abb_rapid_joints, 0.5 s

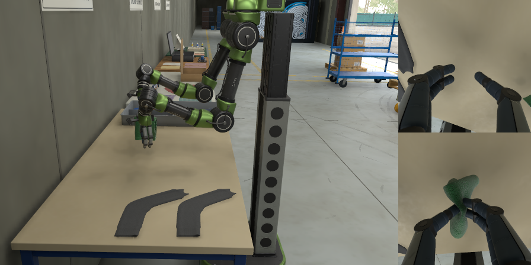R joints -15 20 97 39 -102 119, 553 -23 1015, 0 -1 -100, 0 -100 1, 2, tips 0 -16 144, 12 3 146, -12 3 146. L joints 13 6 109 38 -103 114, 504 258 972, -1 3 -100, 41 -91 -3, 36, tips 0 27 146, 12 -26 146, -12 -27 146. Torso joints 713. Base. Camera 261 1805 1556, 0 -95 -32, -100 0 2
T_ROB_R: MoveAbsJ [-15.0,20.2,97.2,39.0,-101.8,118.6], vmax, fine, tool0;
T_ROB_R: g_MoveTo 2.3;
T_ROB_R: Set_thumb [0.0,-16.2,144.4];
T_ROB_R: Set_index [11.5,2.9,145.8];
T_ROB_R: Set_middle [-11.5,3.4,145.8];
T_ROB_L: MoveAbsJ [13.2,6.5,109.0,38.5,-103.2,114.1], vmax, fine, tool0;
T_ROB_L: g_MoveTo 36.4;
T_ROB_L: Set_thumb [0.0,27.3,145.7];
T_ROB_L: Set_index [11.5,-25.8,146.2];
T_ROB_L: Set_middle [-11.5,-26.6,146.5];
Set_torso [712.8];
Set_base [0.0,0.0,0.0];

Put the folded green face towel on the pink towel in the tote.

T_ROB_R: MoveAbsJ [-15.1,20.2,97.2,38.9,-101.7,118.7], vmax, fine, tool0;
T_ROB_R: g_MoveTo 0.0;
T_ROB_R: Set_thumb [0.0,11.6,129.9];
T_ROB_R: Set_index [11.5,-17.8,133.9];
T_ROB_R: Set_middle [-11.5,-18.0,134.0];
T_ROB_L: MoveAbsJ [13.3,6.5,108.9,38.5,-103.2,114.0], vmax, fine, tool0;
T_ROB_L: g_MoveTo 36.1;
T_ROB_L: Set_thumb [0.0,27.1,145.7];
T_ROB_L: Set_index [11.5,-25.7,146.3];
T_ROB_L: Set_middle [-11.5,-26.4,146.4];
Set_base [0.9,-155.7,0.3];
